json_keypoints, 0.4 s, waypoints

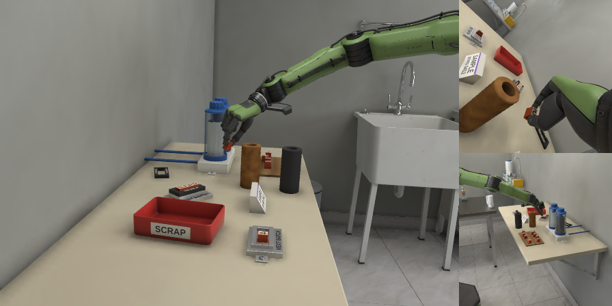R 411 -725 124, 32 -28 -90, 95 5 32, 6, tips 15 31 124, 17 60 126, 7 44 63, -10 42 56. Base. Camera 1277 28 376, -73 -63 -24, -66 75 4
{"arm": {"points": [372.2, -690.6, 232.0, 398.5, -725.4, 119.4, 423.5, -724.0, 127.9], "thumb": [15.1, 30.7, 124.1], "index": [16.8, 60.1, 125.7], "middle": [6.5, 44.3, 63.1], "ring": [-10.3, 41.9, 55.9]}, "base": [0.0, 0.0, 0.000]}

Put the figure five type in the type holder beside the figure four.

{"arm": {"points": [453.7, -625.1, 236.9, 485.7, -676.5, 132.8, 501.8, -682.9, 142.8], "thumb": [17.0, 46.9, 119.2], "index": [18.5, 44.8, 120.4], "middle": [6.5, 45.3, 62.6], "ring": [-10.2, 41.9, 55.8]}, "base": [-0.1, 0.0, 0.000]}
